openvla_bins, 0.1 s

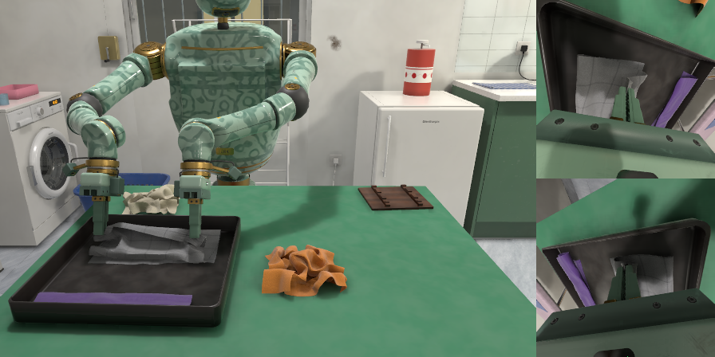R -369 112 906, -1 100 -6, 2 6 100, 3. L -159 118 900, -1 100 -7, -3 -7 -100, 3. Base. Camera 479, -1 -93 -36

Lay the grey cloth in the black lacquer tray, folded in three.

128 128 129 128 128 128 12 129 128 129 128 128 128 6 128 128 128
